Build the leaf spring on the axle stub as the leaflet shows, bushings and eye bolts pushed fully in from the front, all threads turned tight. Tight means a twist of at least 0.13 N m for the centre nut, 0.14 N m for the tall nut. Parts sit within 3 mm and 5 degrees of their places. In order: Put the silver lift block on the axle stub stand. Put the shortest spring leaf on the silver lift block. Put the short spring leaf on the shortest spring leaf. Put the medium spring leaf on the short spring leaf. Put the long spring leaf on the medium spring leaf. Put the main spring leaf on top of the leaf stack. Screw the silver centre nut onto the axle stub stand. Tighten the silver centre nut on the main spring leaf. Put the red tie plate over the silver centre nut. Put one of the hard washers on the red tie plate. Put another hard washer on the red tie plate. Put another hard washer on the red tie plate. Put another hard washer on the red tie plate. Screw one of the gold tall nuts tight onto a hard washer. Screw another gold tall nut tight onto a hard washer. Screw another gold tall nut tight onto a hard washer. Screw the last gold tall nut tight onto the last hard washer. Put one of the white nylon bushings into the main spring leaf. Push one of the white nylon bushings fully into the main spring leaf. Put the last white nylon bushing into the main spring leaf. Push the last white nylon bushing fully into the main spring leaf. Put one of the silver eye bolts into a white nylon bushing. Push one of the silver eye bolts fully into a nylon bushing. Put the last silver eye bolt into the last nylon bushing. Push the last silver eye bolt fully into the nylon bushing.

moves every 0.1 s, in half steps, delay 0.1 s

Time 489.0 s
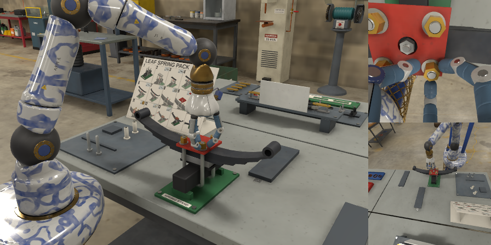C522 R511603466500600500541500409029t500478646i519512646m481512646e437511456

R500500500498494500500
R500500500500462500500t500499500
R500500500500426500500
R500500498500408500500
R500500500500404500500
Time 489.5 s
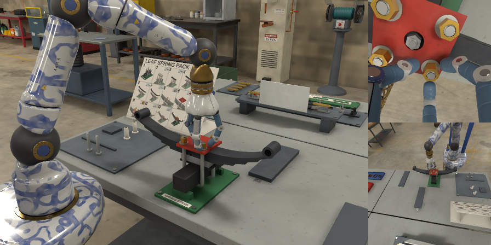C522 R511603466500600500571500429032t500477646i521512646m479512646e437511455

R500500500500404502500
R500500500500410502500
R502500500500444500500
R500500500500478500500
hold
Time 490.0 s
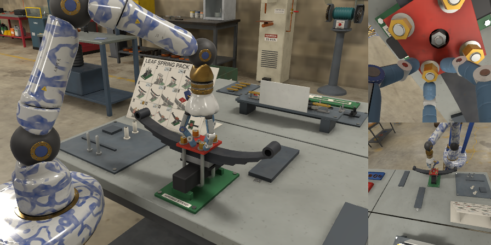C522 R511603466501600500599499490032t500477646i521512646m479512646e438511452

hold
R500500500500476500500
R500500500500454500500
R500498498500464500500
hold
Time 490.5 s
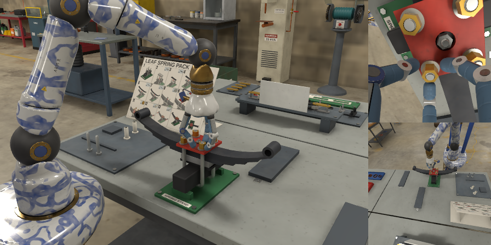C522 R511603466501600500599499511032t500477646i521512646m479512646e438511452

hold
hold
Rt500504500i497498500m504498500
hold
Rt500504500m504498500
Rt500504500i497498500m504498500
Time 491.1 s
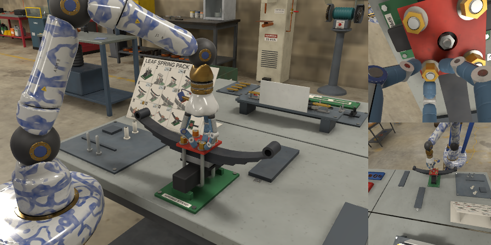C522 R511603465501600500599499513026t500480646i518511646m482510647e438511451

Rt500504500i497498500m504498500
Rt500504500i497498500m504498500
Rt500504500i497498500m502499500
R500500500t500504500i497498500m500500499
Rt500499500i496498500
Rt500507497i492495496m511494495
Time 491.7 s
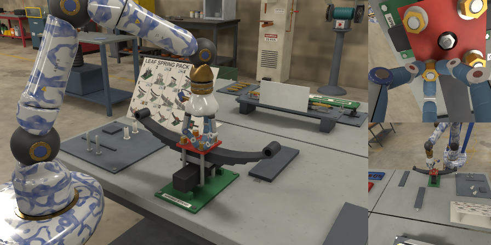C522 R511603465501600500599499513017t500485647i515508647m485509647e438511451

Rt500520488i476486483m527484482
Rt500527482i469482473m534480473
R500498500500510500500t500526483i469483475m532481474
R500498500500532500500
R500498500500550500500i470483476m531481475
R500498500500556500500
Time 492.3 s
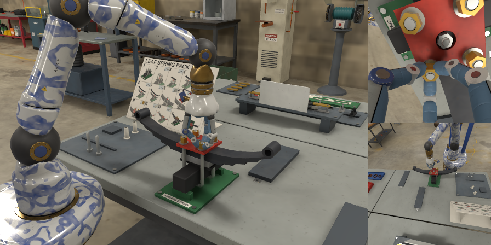C522 R511603465500600500600500503012t500487645i513507645m487508646e438511452

R500498500500556500500
R500498500500556500500
R500498500500554498500
R500498500500550498500
R500496498500548500500
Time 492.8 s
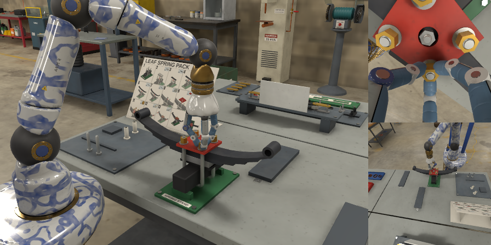C522 R511603465500600500589500454012t500487645i513507645m487508646e438511453

R500496498500548500500
R500496498500548498500
R500496500500548498500t500527482i466484473m531479473
R500496500500548500500t500530479i462483467m533476468
R500496500500548500500t500525483i466486474m528478475
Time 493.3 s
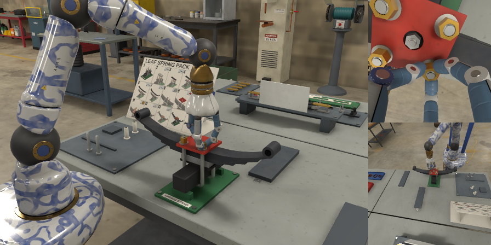C522 R511603465500600500561500420012t500487646i514505646m489509645e437511455

R500496500500548500500t500528480i463485469m531476471
R500496500500548498500t500531477i460483464m533474466
R500496498500548498500t500534474i457483459m535472461
R502496498500548498500m534471461
R502496498500538500500i455485458m532470462
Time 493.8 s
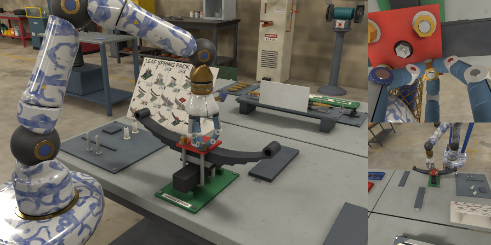C522 R511604465500600500521500402012t500487645i516503645m492511645e437511456

R504496498500520500500i455487459m531469463
hold
Rt501534474i454488458m530467462
hold
R504496498498508500500t501534474i453489458m529466462
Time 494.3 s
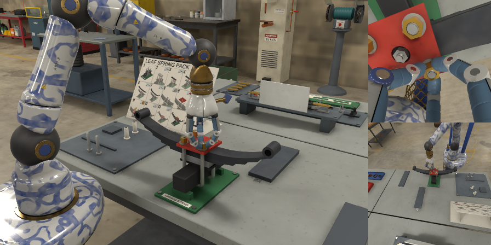C522 R511604465500600500504500400012t500487645i517502645m493511645e437511457

R504496498498524500500t501534474
R504496498500536498500t501534474i453490458m529465462
R502496498500538498500t502534474
R502494498500530500500t502534474i452491458m528464462
R504494496500518500500t502534474
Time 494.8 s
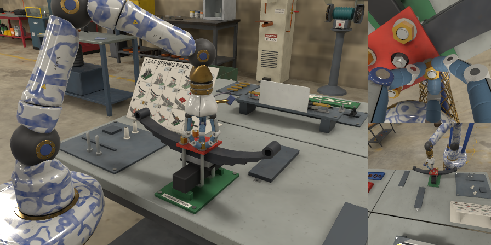C522 R511604466500600500482500402013t500487645i517502645m493512644e436512458

Rt502534473m527463461
Rt502534473i451492457m527462461
Rt502534474
R502494496498496500500t501519489i467491478m521476480
R502494496498484500500t500500501i500499500m501500500
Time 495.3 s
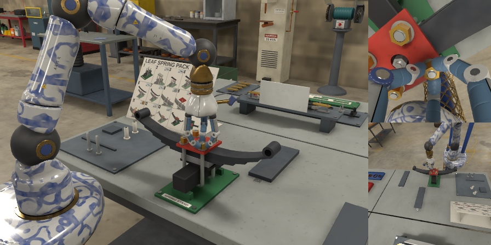C522 R511604466500600500478500402013t500487645i517502645m493511645e436512458

R502494496500476500500t500499500i501500500m499500500
R504494498500474500500t500499500i501501500m499501500
R502496498500454500500t500500498i501501499m499501499
R500500500500418500500t500499499i502502500m499501499
R500500498500394502500t500494500i504506501m492501500
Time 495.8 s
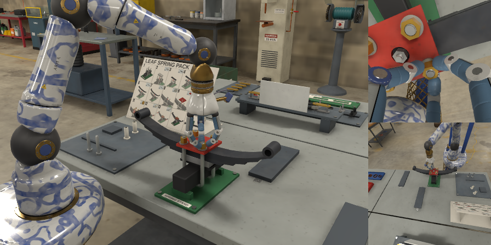C522 R511603465500600500509500400019t500483646i519502645m490513645e437511457

R500500500500386502500t500492500i502507501m489501501
R500500500500386502500t500494501i501507501m489499501
R500500500500386502500m495499501
R500500500500386502500i500503500
R500500500502384502500m500499500
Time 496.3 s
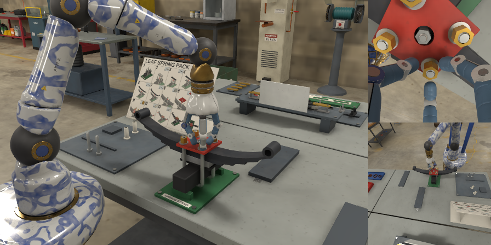C522 R511603465500600499590500457032t500476647i521511647m479513646e437511453

R500500500502384500500m500499500
R500500500500386500500
R500500500500386502500
R500500500500386502500
R500500500500410500500
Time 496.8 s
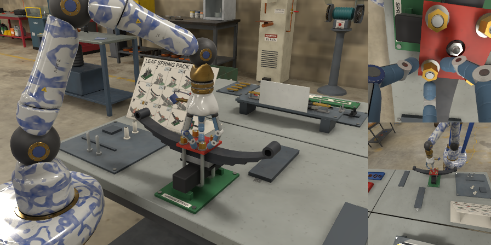C522 R511603465500600500583500556032t500476647i521512647m479512646e438511450

R500498500500454500500
hold
R500500500
hold
R500486500
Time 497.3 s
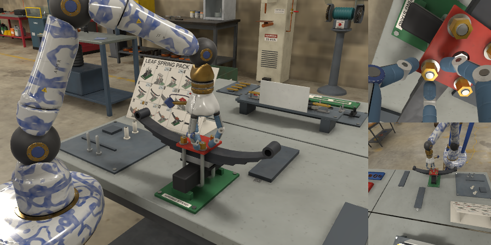C522 R511603465500600500562500579032t500476647i521512647m479512646e438510449

R500464500
R493442507t500496500i503502500m497502500
R484430522
R469436545
R451462569
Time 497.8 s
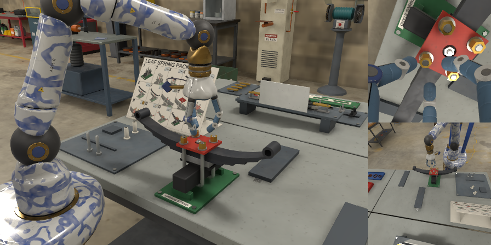C522 R509590468501600500562500578038t500472647i523513647m477514646e434509448

R437484586
R434494594
R434498594
R434500592
R432500592
